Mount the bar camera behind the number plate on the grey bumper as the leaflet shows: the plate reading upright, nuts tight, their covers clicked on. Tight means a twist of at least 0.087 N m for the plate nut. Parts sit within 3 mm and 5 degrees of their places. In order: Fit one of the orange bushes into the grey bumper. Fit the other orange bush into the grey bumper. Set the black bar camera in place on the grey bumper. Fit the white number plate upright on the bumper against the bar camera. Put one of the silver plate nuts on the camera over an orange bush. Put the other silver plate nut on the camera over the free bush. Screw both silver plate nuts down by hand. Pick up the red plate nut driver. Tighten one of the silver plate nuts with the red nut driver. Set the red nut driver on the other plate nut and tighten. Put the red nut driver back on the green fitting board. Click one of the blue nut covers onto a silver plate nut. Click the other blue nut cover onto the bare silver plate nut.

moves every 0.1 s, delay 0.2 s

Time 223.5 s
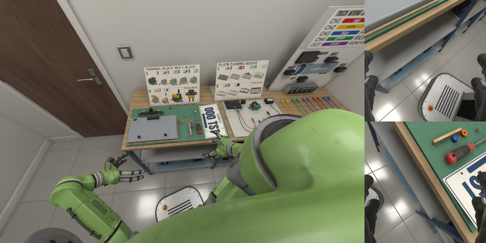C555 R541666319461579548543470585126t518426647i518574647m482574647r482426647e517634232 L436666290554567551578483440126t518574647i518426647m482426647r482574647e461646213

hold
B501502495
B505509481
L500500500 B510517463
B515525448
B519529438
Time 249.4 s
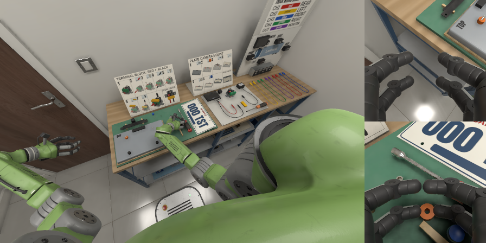C555 R495689379537554575590500456001t518488629i518506627m482517630r482487630e525642276 L352659318532571563589500454030t518523647i518477647m482477647r482523647e400626245

Rm500493499
Rm500493498r500503499
R501499500m500492498r500504499
R501494500r500505498
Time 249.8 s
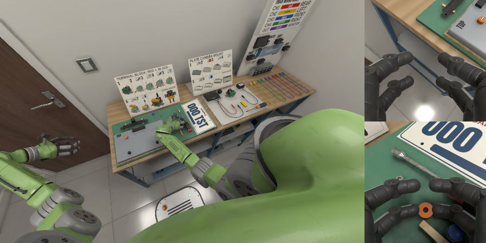C555 R495689379537554575590500456009t518488630i518512630m482515632r482485632e525642277 L352659318532571563589500454030t518523647i518477647m482477647r482523647e400626245

R500486500m500492497
R495477497501501500500m500492496r500507497
R488473492501502500500
R474475486500503500500m500492495r500508496
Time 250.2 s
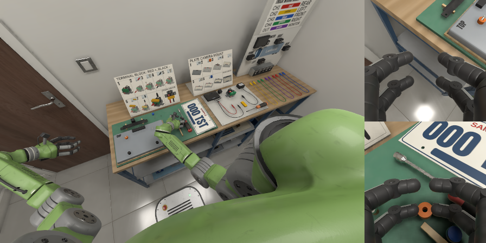C555 R495685379537554575590500456009t518488630i518512630m482514633r482484632e526642276 L352659318532571563589500454030t518523647i518477647m482477647r482523647e400626245

R462481481500505500500
R454488478500506500500m500491494r500509495
R451492477500506500500
R451494476499505500500r500510495
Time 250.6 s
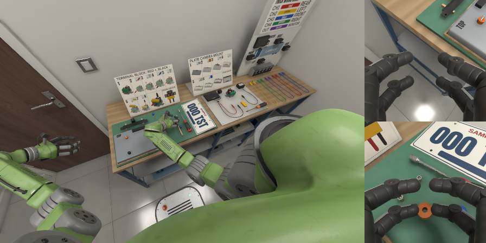C555 R483676373540554574588500452009t518488630i518512630m482514632r482484632e520640278 L351659318532571563589500454030t518523647i518477647m482477647r482523647e400626245

R453495477499505501500
R459495479499505501500r500511495
R464495481500504500500m500490494
R470496484500503500500
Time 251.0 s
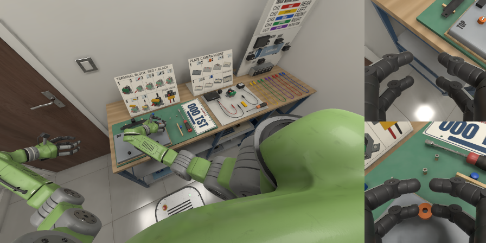C555 R463674363546554571584500445009t518488630i518512630m482514631r482485631e504633281 L352659318532571563589500454030t518523647i518477647m482477647r482523647e401626245

R475497487499503501500r500512495
R481498490499503501500m500489494
R486498492r500512494
R493498495r500513494
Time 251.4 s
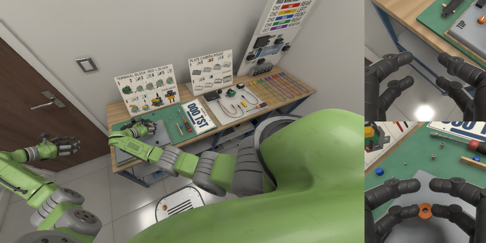C555 R451673357549554568581500441009t518488630i518512630m482514631r482485631e491625283 L352659318532571563589500454030t518523647i518477647m482477647r482523647e401626245

hold
Rm500488493
Rr500513493
Rm500487493r500514493
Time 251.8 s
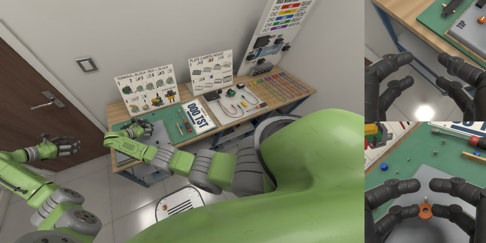C555 R448673356550554568581500441009t518488630i518512630m482515631r482485631e486621283 L352659318532571563589500454030t518523647i518477647m482477647r482523647e401626245

hold
R504500503
R509502510
R512504513m500486492r500515492
R511504512
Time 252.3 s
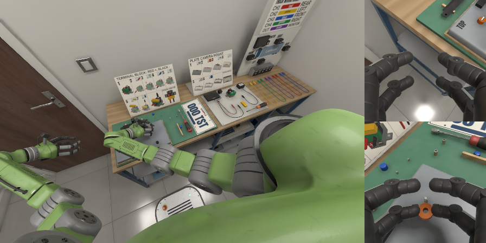C555 R448673356550554568581500441009t518488630i518512630m482514631r482486631e487621284 L352659318532571563589500454030t518523647i518477647m482477647r482523647e401626245

R508503507
R504502503m500485492
R502502500r500516492
R501503499
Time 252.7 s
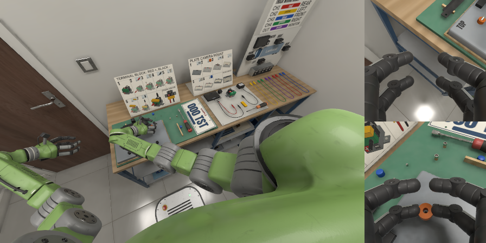C555 R452675361550554568580500441009t518488630i518512630m482514631r482486631e488622285 L352659318532571563589500454030t518523647i518477647m482477647r482523647e401626245

R501504499r500516491
R502505499m500484491
R502506499
R502508499r500517491
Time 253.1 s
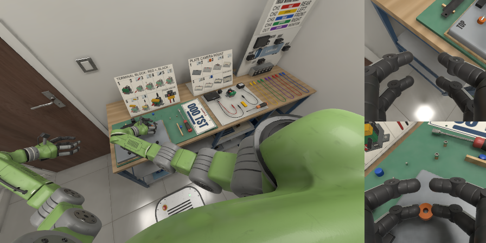C555 R452676361550554568581500441009t518488630i518512630m482515631r482486631e488622286 L352659318532571563589500454030t518523647i518477647m482477647r482523647e401626245

R502508499m500483491
R502507499
R501505500r500517490
R501504500m500483490
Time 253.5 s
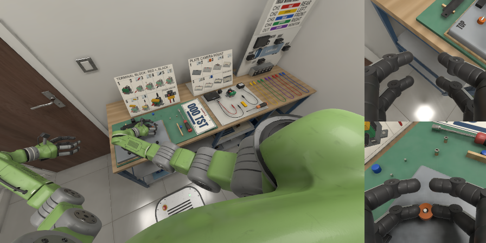C555 R452680361550554568580500441009t518488630i518512630m482514631r482486631e487622286 L352659318532571563589500454030t518523647i518477647m482477647r482523647e401626245

Rm500482490
Rr500518490
hold
hold
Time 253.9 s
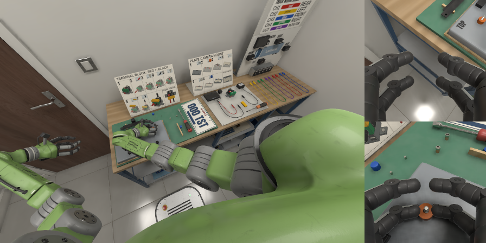C555 R452682361550554568581500441009t518488630i518512630m482515631r482486631e486621287 L352659318532571563589500454030t518523647i518477647m482477647r482523647e401626245

Rt500494500i500506500m500488491r500512491
Rt500490500i500510500m500492492r500507492
Rm500494492r500506492
R502499499i500505500m500495493r500504494
Rt500499500m500496495r500503496
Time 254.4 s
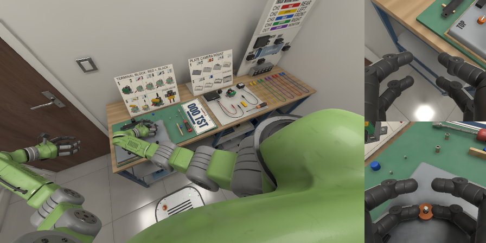C555 R452682361550554568581500441018t518482630i518517630m482515630r482486629e486621287 L352659318532571563589500454030t518523647i518477647m482477647r482523647e401626245

Rm500497496r500502497
Rm500498498r500501499
Rm500499499r500501500
Rm500501501r500499501
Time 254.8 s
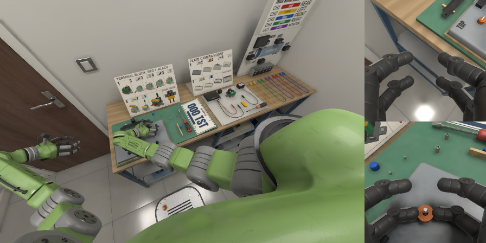C556 R452682361550554568581500441028t518478630i518522630m482515626r482484626e486621286 L352659318532571563589500454030t518523647i518477647m482477647r482523647e401626245

Rm500502502r500499501
Rm500503503r500498502
Rm500503503r500497502
Rm500504503r500496503
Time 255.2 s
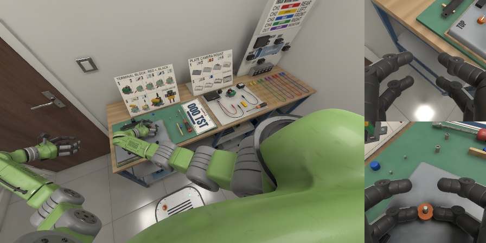C555 R452682361550554568581500441028t518478630i518522630m482517627r482483627e486621287 L352659318532571563589500454030t518523647i518477647m482477647r482523647e401626245

Rr500496502
Rm500503501
R503499499
Rm500502500
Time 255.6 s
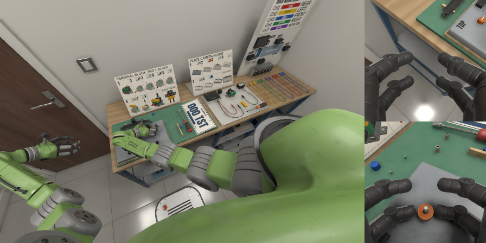C555 R452682361550554568581500441028t518478630i518522630m482520630r482479630e486621287 L352659318532571563589500454030t518523647i518477647m482477647r482523647e401626245

Rm500502501
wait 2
Lt500503501i500498501m500498501r500502501
Lt500514504i500486504m500486504r500514504
R502499499 Lt500531504i500467504m500467504r500533504
Lt500540500i500461500m500461500r500539500
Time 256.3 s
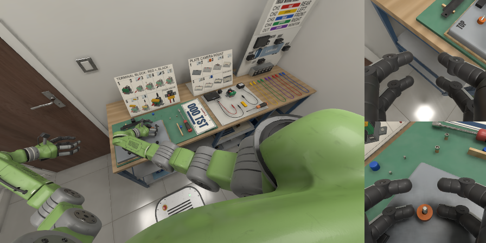C555 R452682361550554568581500441028t518478630i518522630m482522630r482478630e487621287 L352659318532571563589500454031t518523647i518477647m482477647r482523647e401626245

Lt500535496i500463496m500463496r500537496
Lt500521496
hold
Lt500502500
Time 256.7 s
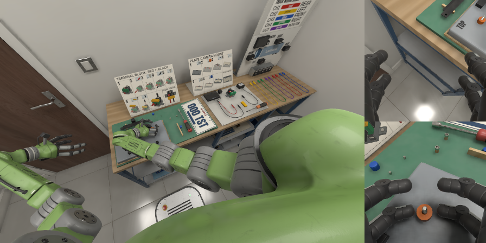C555 R452682361550554568581500441028t518478630i518522630m482522631r482478630e487622286 L352659318532571563589500454110t518564649i518438650m482438650r482562650e401626245

Lt500502499
hold
R502494499 L505500503500499500500t500492500i500505500m500505500r500495500
R502486499 L511501510500496500500t500487500i500511500m500511500r500489500
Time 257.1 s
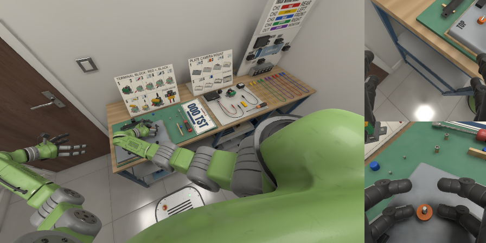C555 R452682361550554568581500441028t518478630i518522630m482522631r482478630e487622286 L352659318532571563589500454126t518573647i518427647m482427647r482573647e401626245

R507479502500501500500 L519503518500493500500t500488500i500511500m500511500r500489500
R516476507500502501500m500499499e515510500 L525504525501490500500t500492499i500510499m500510499r500490499e512507502
R529478514499503502500t500499500i500501500m500500499r500499500e521514502 L530505531501487500500t500495499i500510499m500510499r500490499
R540484519498504502500e525514505 L534506535501485501500t500496500i500510500m500510500r500490500
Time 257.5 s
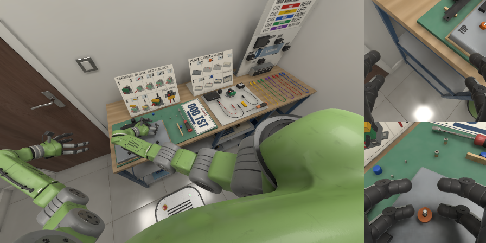C555 R453677361550554568580500441028t518478630i518522630m482523631r482478630e489623286 L356660322529571564591499459109t518562647i518437647m482437647r482563647e405629246

R546489522497505502500m500501500e514506504 L537507538501484501500t500495500i500512500m500512500r500489500e533525503
R548491524498505502500e524510508 L538508539501484501500t500493500i500512498m500512498r500488498e518516503
R548490524498505502500e514507504 L537508539501484500500t500492500i500511495m500511495r500489495e529515504
R547490523498505502500e521507508 L537508538501483500500t500492500i500512488m500512488r500488489e517506502
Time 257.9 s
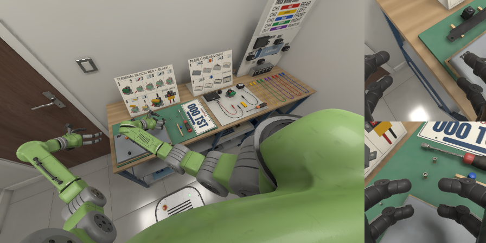C555 R466671369551558563577501436029t518477630i518522631m482523630r482477630e499629287 L367664336516571569597500478091t518556647i518449647m482449647r482552647e417636247

R547490523498506502500e519505510 L538508538501483500500t500492498i500512486m500512486r500487486
R548490523498506503500 L538507539501483501500t500492495i500511489m500511489r500489489
R548490523498505502500 L538508538501484501500t500491491i500504495m500504495r500497494
R548490524498505502500 L536508537501484501500t500490488i500503498m500503498r500498498
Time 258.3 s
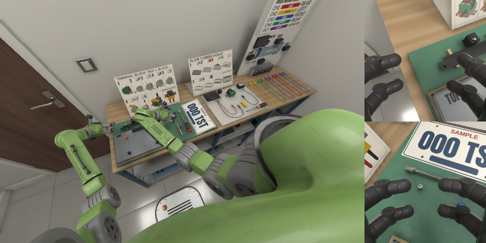C555 R486667378554562557572501431029t518477630i518523631m482523630r482477630e509632290 L381667352500571571600499501064t518546646i518465636m482465636r482535637e429639249

R547491523497505502500 L534507535501485500500t500489489i500503499m500503499r500497499
R545490523498505503500 L530506532501487500500t500491493i500503500m500503500r500497500
R542490521498505502500 L526505527501489500500t500496502i500507498m500507498r500493498
R538492518498504502500 L522504522501490501500t500506504i500501500m500501500r500499500
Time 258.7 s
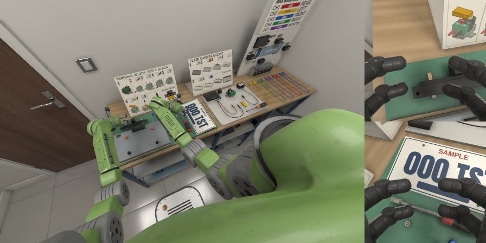C555 R505663388556566550567501426029t518477630i518523631m482523630r482477630e515631294 L395670368484570570597500523045t518532633i518471630m482471630r482529631e436639254

R532493515499503501500 L518503518500492500500t500501498
R527494512499503501500 L515503514500494500500t500498496
R522494510499503501500 L510501509500496500500
R517495508499502501500 Lt500497499
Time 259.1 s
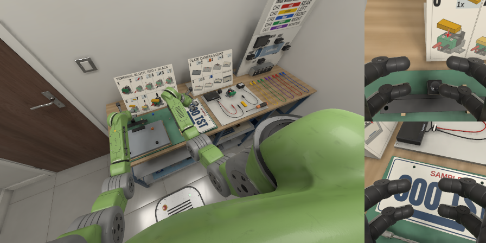C556 R520660396556569545562500422029t518477630i518523631m482523630r482477630e520630299 L404673378474570567593500536042t518532634i518475630m482475630r482526630e440637261

R512496504
hold
R501498499
hold
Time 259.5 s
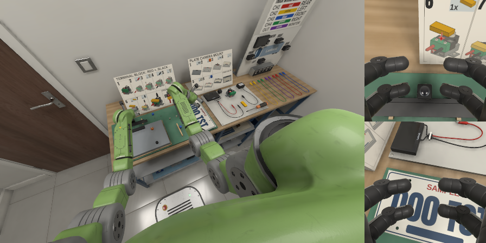C556 R528659400557571542560500420029t518477630i518523631m482523630r482477630e522628303 L406673380472570566592500540038t518527630i518474630m482474630r482527630e441635263

hold
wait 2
R498500499 L499500499
hold
hold
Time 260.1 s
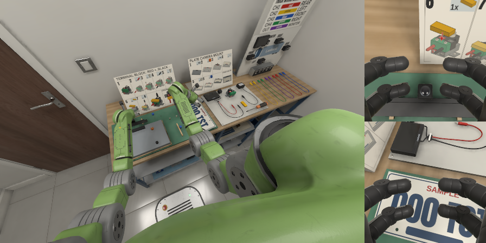C556 R528658400557571542560500420029t518477630i518523631m482523630r482477630e522628303 L406673380472570566592500540037t518527630i518474630m482474630r482527630e441635263

hold
L501508498500499500500
L502518497
L503524496
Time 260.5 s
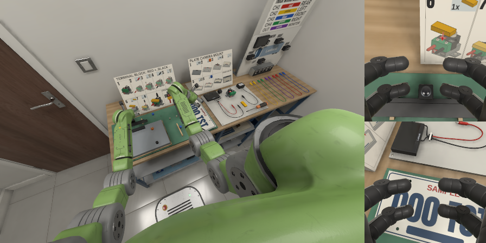C556 R528659400557571542560500420029t518477630i518523631m482523630r482477630e522628303 L406674380472570566592500540037t518527630i518474630m482474630r482527630e441635263

L502523497501500500500
R500499498 L501519498
L500514499
L500507499
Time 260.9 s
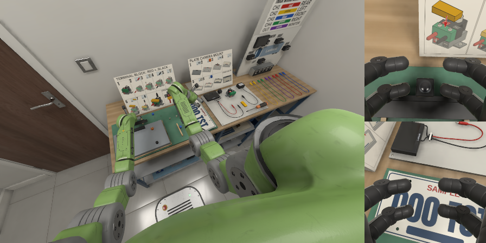C556 R528659400557571542560500420029t518477630i518523631m482523630r482477630e522628303 L407683380471570566591500540037t518527630i518474630m482474630r482527630e441637262

hold
hold
Lt500497500i500502500m500502500r500497500
Lt500492500i500508500m500508500r500492500
Lt500489500i500512500m500512500r500488500
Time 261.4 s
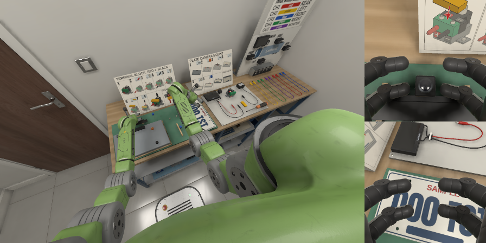C556 R528659400557571542560500420029t518477630i518523631m482523630r482477630e522628303 L407686380471569566591500540037t518527630i518474630m482474630r482527630e441637262

Lt500500499i500502500m500502500r500498500
Lt500497498i500508496m500508496r500492496
Lt500493495i500514491m500515490r500485490
Lt500486492i500520487m500521486r500478486
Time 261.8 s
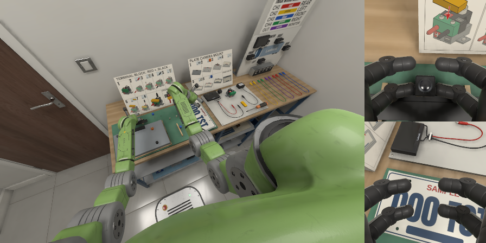C556 R528659400557571542560500420029t518477630i518523631m482523630r482477630e522628303 L407686380471569566591500540020t518518630i518482630m482481631r482519631e441637262

Lt500490494i500514491m500520488r500480488
Lt500496498i500506498m500519489r500480489
Lt500501502i500500503m500517491r500483491
Lt500504503i500495505m500511495r500489495
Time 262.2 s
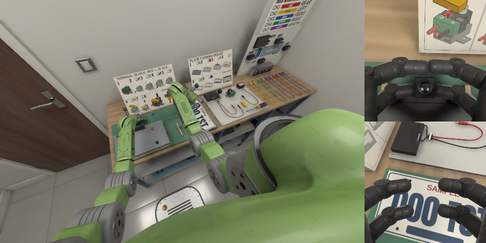C556 R528659400557571542560500420029t518477630i518523631m482523630r482477630e522628303 L407686379471569566591500540000t518510624i518496621m482482628r482518629e441637262

Lt500507504i500489506m500505498r500495498
Lt500507503i500489505m500503499r500496499
Lt500501500i500498500m500509496r500491496
Lt500497498i500504497m500511495r500489495
Lt500496498i500507496m500512494r500488494
